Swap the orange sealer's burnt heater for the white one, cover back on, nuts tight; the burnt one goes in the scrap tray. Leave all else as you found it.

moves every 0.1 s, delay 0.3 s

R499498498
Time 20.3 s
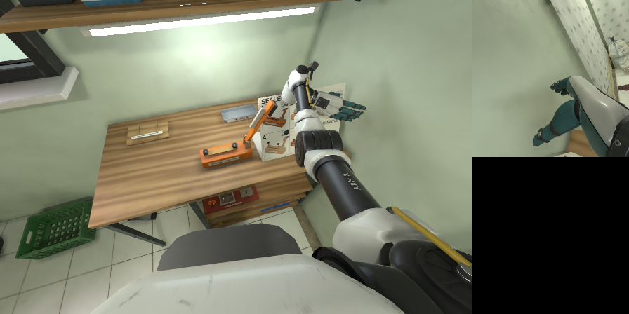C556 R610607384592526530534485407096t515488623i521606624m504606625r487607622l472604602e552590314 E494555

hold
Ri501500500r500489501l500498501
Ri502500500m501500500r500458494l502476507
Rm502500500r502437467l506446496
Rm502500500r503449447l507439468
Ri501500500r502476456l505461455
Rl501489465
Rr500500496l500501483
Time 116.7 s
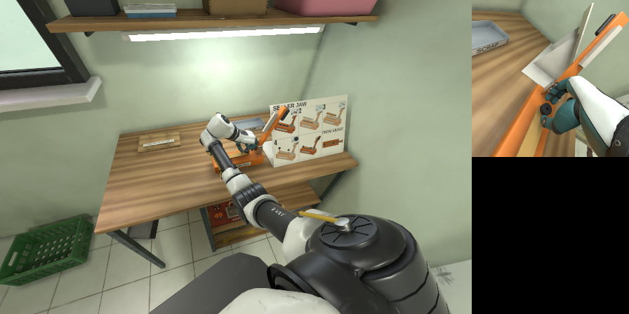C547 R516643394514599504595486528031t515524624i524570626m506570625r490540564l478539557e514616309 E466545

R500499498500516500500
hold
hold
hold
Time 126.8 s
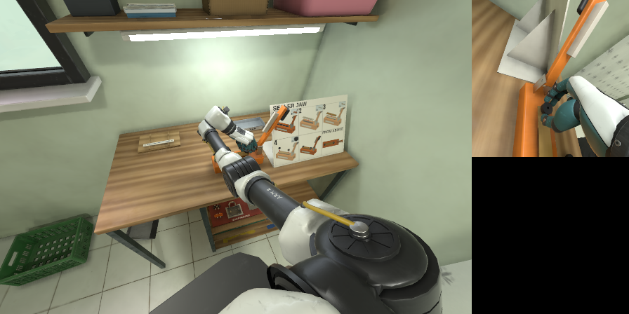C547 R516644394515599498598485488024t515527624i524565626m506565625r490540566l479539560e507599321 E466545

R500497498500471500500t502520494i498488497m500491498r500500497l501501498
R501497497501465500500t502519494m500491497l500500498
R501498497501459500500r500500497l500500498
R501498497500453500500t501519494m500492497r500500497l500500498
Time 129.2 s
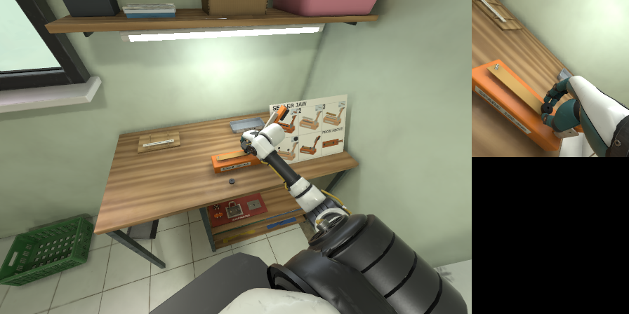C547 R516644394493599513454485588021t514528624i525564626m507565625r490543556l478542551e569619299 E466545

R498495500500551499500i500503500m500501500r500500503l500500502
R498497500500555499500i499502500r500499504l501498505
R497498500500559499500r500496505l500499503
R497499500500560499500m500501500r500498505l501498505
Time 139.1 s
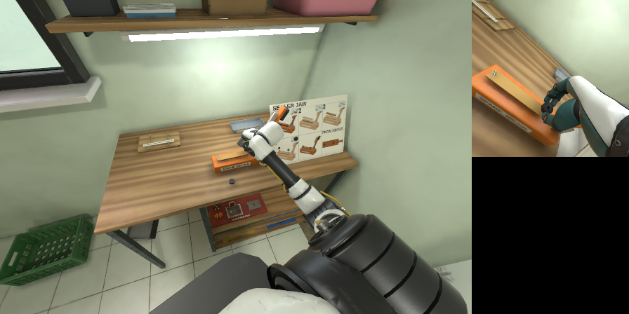C547 R516639390495599514461485591019t514530624i524564625m506564624r490543556l478542551e570619297 E466545

R498530462499489501500t502517495i499491497m500494498
R498540478t502515496i499492498m500495499
R498541491t502513496i499493498m500496499
R498534497t502511497i498494498
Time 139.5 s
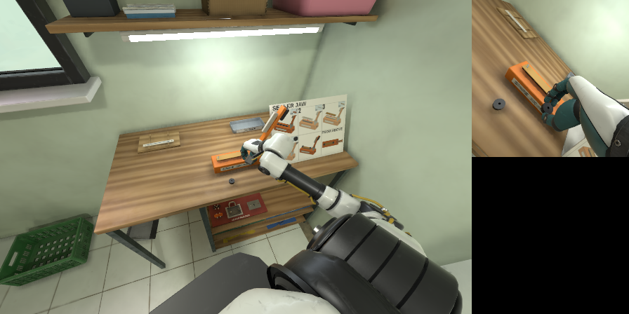C547 R516641372493599513443485581019t514530624i524564625m506564624r490543556l478542551e590609290 E466545

R499523500t501509498m501496499
R500515500t501508498i499494499m501497499
R499506499t501510497i499493498
Rt501511497m500496498
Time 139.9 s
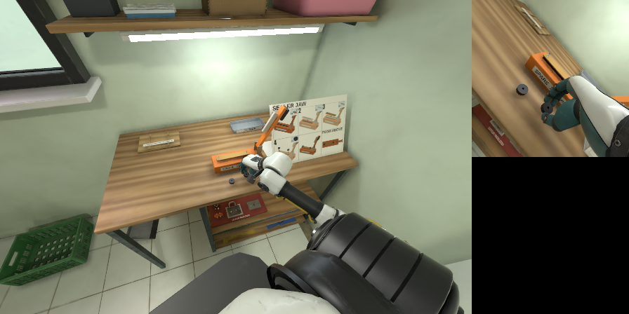C547 R516656366491599512440485579019t515530624i524564626m506564625r490543556l478542551e586618280 E466545

Rt501510498i499494499m500497499
R499499500t501511497i499494498m500496498
Rt501510498i499495499m500497499
R499499500499500499500t500503499i500498499m500499499
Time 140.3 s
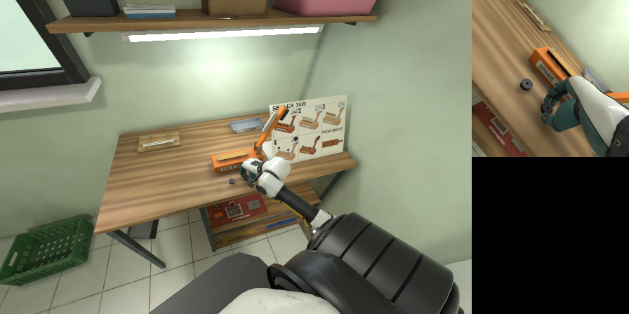C547 R516661366491599512440485579020t515529624i524564625m507564625r490543556l478542551e583620278 E466545

R499498500t500499500i500501500m500501500
Rt500497500i500503500m500503500
Rt500495500i500505500m500505500
Rt500492500i500508500m500508501r500498504l500498504
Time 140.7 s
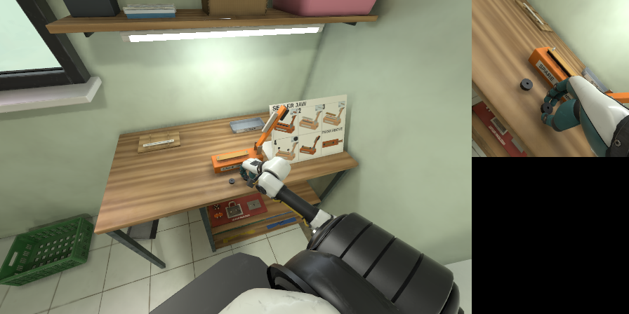C547 R516661366491599512440485579020t515529625i524564626m507564624r490543556l478542551e583620278 E466545

Rt500495500i500505500m500505501l500499503
Rr500498507l501498506
R500498499i500501500m500501500r500500504l500500503
R500493499r500500502l500500503
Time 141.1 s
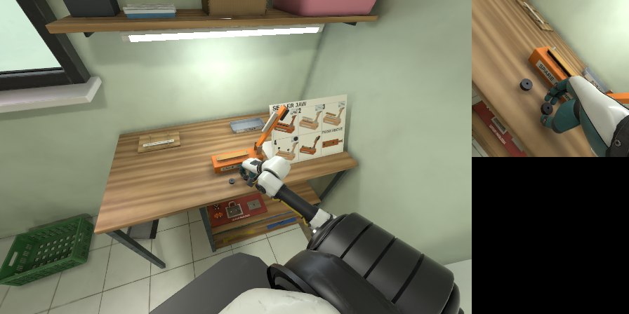C547 R516660366492599511440486579031t515523625i524570626m507569625r490543556l478542551e583620278 E466545

R499486499r500500502l500500502
R499476500
R498467501r500500502
R495458506499501499500r500500502l501500501
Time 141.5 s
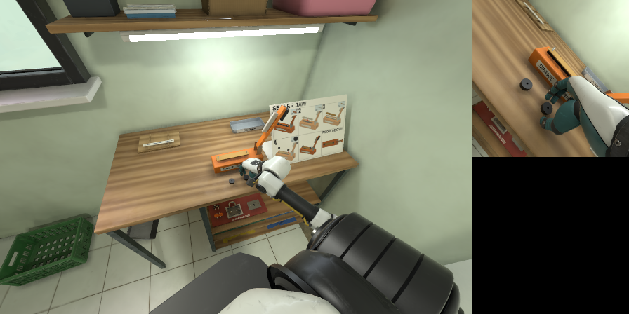C547 R516660366492599511440486579037t515521625i524573626m507573625r490541562l478540557e584620278 E466545

R490455512499502499500
R485465521499507499500
R481481527497512499500l500499501
R477490530496515498500
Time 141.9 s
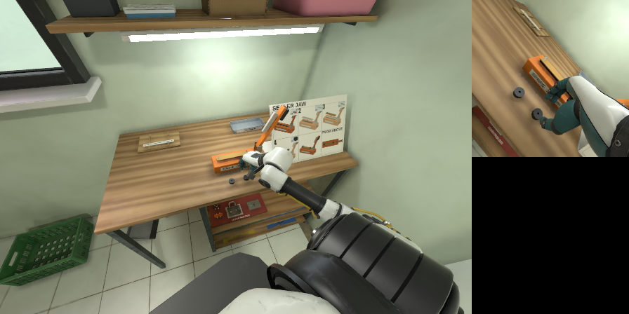C547 R515648367492599511441487579037t515521625i524573626m507573625r490541565l478540558e589613285 E466545

R474494532496516498500
R474497532497515498500
R477499528497513498500
R483499521498510498500
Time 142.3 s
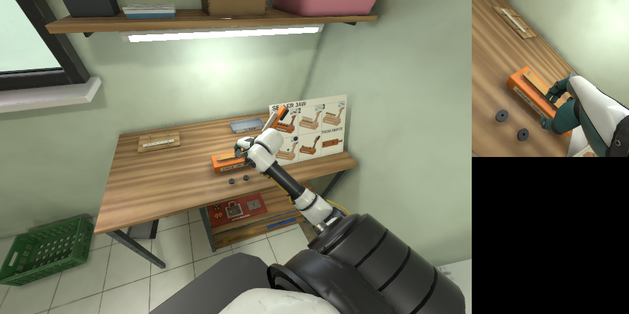C547 R509638377495600508452490587037t515521625i524573626m507573625r490541566l479539560e568623293 E466545

R490499512499506498500
hold
hold
hold
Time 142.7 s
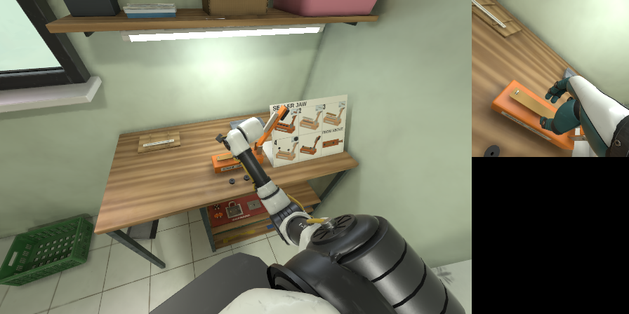C547 R500637388498600504469496595037t515521625i524573626m507573625r490541566l479539560e541627300 E466545

R499505499
R499512499
R500518498
R500519498
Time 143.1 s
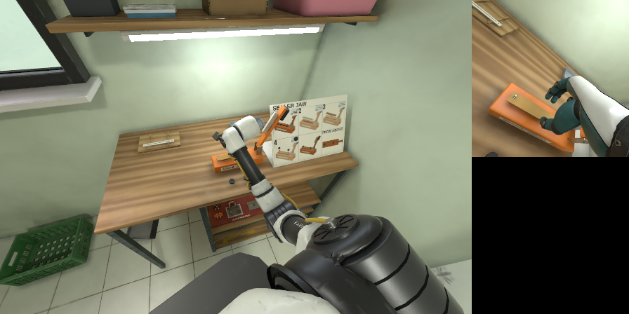C547 R499637389499600504471496596037t515521625i524573626m507573625r490541566l479539560e538626300 E466545

R500517498
R500511499
R500505499
hold
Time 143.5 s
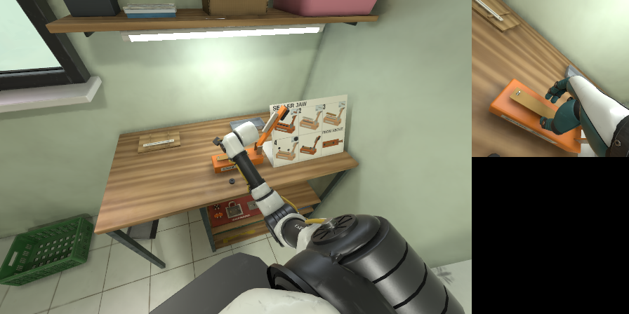C547 R499644389499600504471496596037t515521625i524573626m507573625r490541566l479539560e539628298 E466545

hold
hold
Rt500506500i500494500m500495500
hold
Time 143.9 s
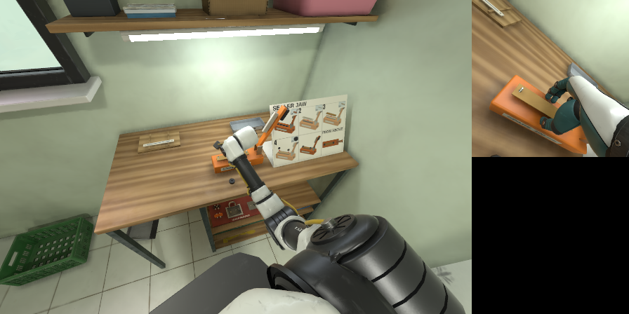C547 R500648389499600504471496596037t515521625i524573626m507573625r490541566l479539560e539629297 E466545

Rt500506500i499494500m500495500
Rt500504500i499496500m500495500
Rt501504499i499497499m500498499l500500499
Rt501509498i500495499m499497499r500500497l501500498
Rt501511497i500495498m499497498l501500497
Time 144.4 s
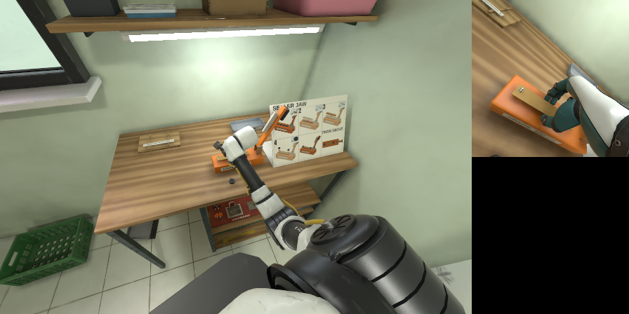C547 R499648389499600504471496596026t515526625i524567626m507568625r490541566l479539560e539629296 E466545

Rt501511497i500494499m500496499r500500497
Rm500495499r500500497l501500497
Rr500500497
Ri499493498l501501498
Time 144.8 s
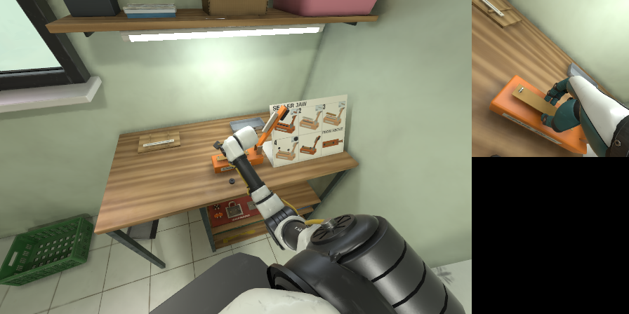C547 R499648389499600504471496596024t515528624i524566625m506567625r490541563l479539557e539629296 E466545

Rr500500497l500500498
R499495499
R499491499r500501497l500500498
R500488499
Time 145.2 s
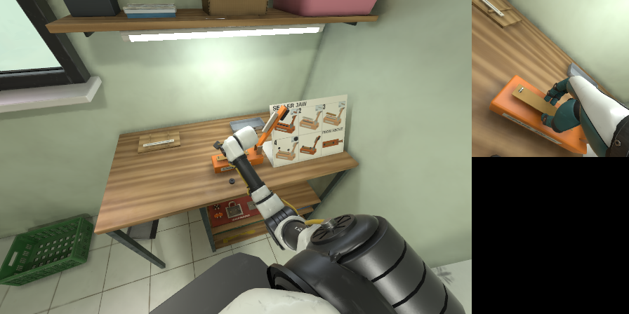C547 R500648389499600504471496596024t515528624i524566626m506567625r490540560l480539555e539629296 E466545

R500487498
R500485498i499494499r499501499l500501499
R500482498
R502480491
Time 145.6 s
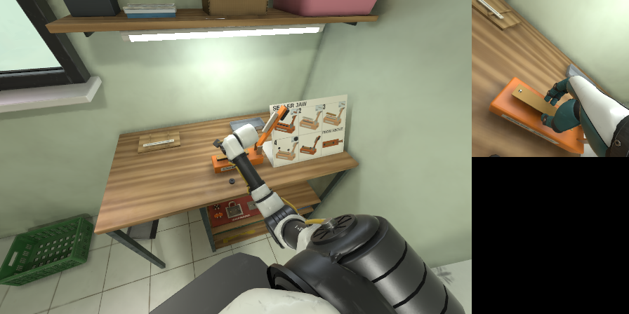C547 R500645390499600504471496596024t515527624i524566625m506566625r491541557l479540552e539628297 E466545

R505479479r500501499l500501499
R510483465
R514490453
R514504452
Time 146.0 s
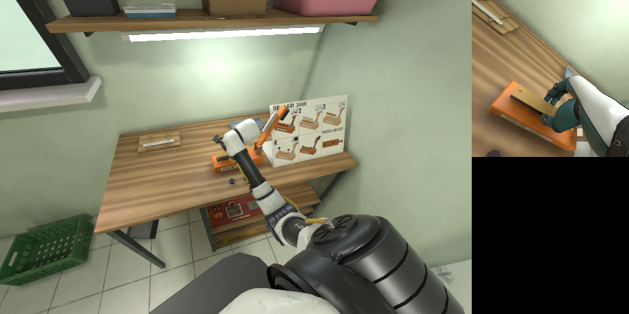C547 R500639387499600504471496596024t515527624i524566626m506566625r490542557l479540552e539627299 E466545

R511518461
R506526476
R502526489
R499519497
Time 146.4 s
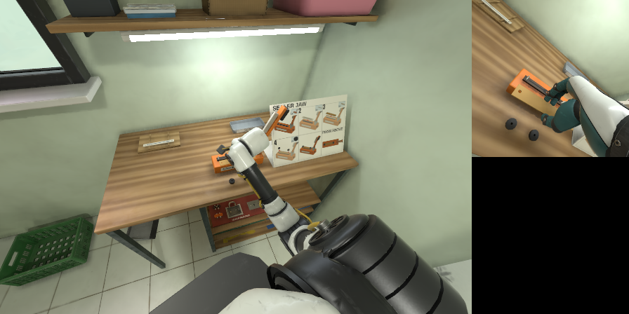C547 R505637371499600505471495596024t515527624i524566626m506566625r490543556l478541551e549631290 E466545

hold
hold
hold
R501507497
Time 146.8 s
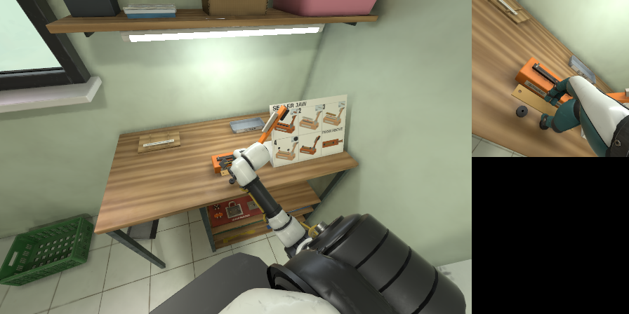C547 R506647366499600504471496596024t515527624i524566626m506566625r490543556l478541551e552634280 E466545

R502516494
R502523492
R501523493500501500500
R500519495
R500513498t500510498i499494498
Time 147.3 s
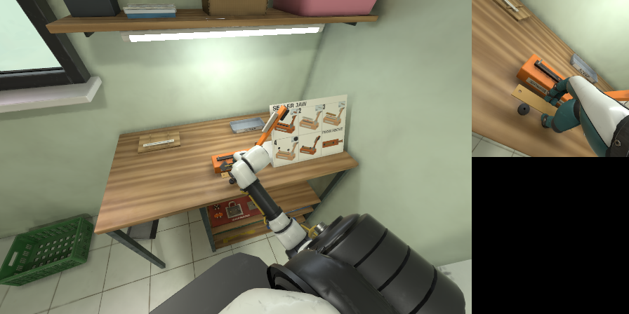C547 R507650366499600504471496596024t515527624i524566626m506566625r490543556l478541551e553634278 E466545

R500506499
hold
hold
Rt501508498i499496499m500497498
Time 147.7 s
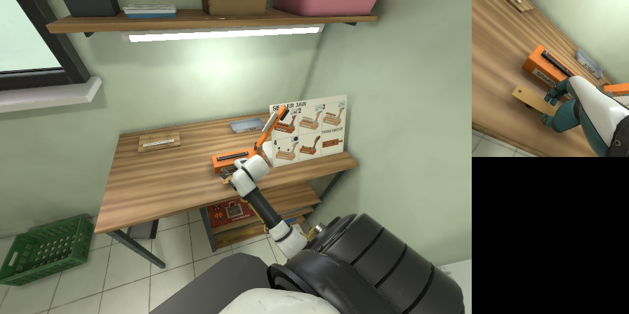C547 R507658364499600504472496596024t515527624i524566626m506566625r490543556l478541551e553635273 E466545

R499498499499500500500t500503500i500499500m500499500
Rt500499500i500501500m500501500
R499498500t500497500i500503500m500503500
Rt500495500i500505500m500505500
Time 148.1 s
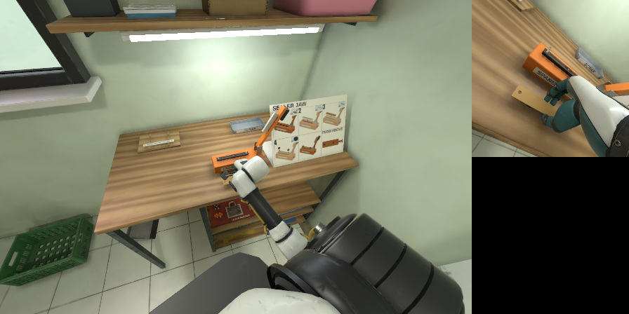C547 R507659364499600504472496596024t514527624i524565625m506566625r490543556l478541551e553635273 E466545

Rt501495500i500505500m500505500r500500503l500500503
Rt501497500m500503500r500499504l500499503
R499497499t501500500r500498507l501498506
R499491499r500499504l500499503
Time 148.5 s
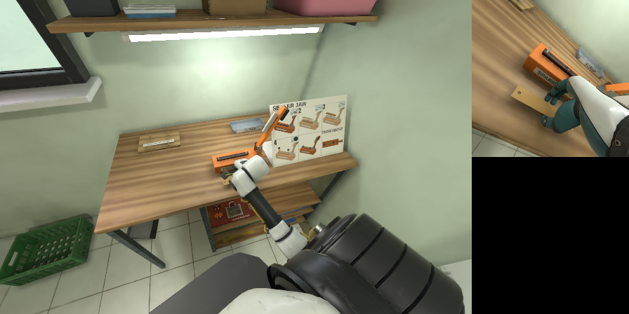C547 R507659364499600503472497596030t514524625i524568626m506569625r490543556l478541551e553635273 E466545

R499482500r500500504l500500503
R499470500r500500502l500500502
R498460503r500500502
R494457518r500500502
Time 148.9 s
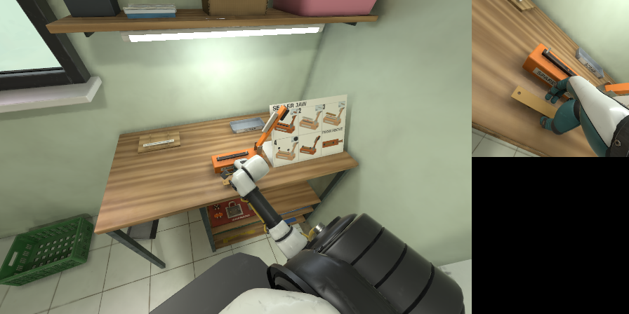C547 R507658364499600503472497596035t514522625i524572626m506572625r490541562l478540556e553635273 E466545

R488461535r500500502l501500501
R484475548501499500500r500499501
R484490549r500499501l500500501
R486498542
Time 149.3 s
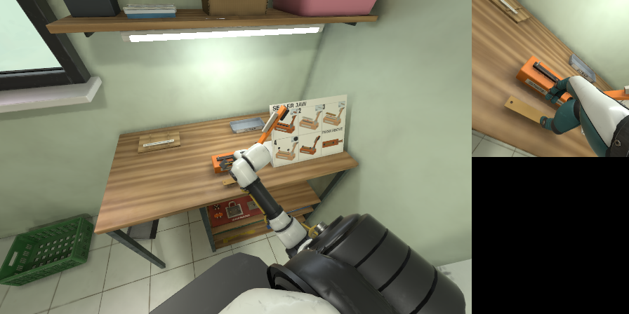C547 R506644367499600503472497596035t515522625i524572626m506572625r490541565l478539558e552633282 E466545

R490499530
R494499515
hold
hold
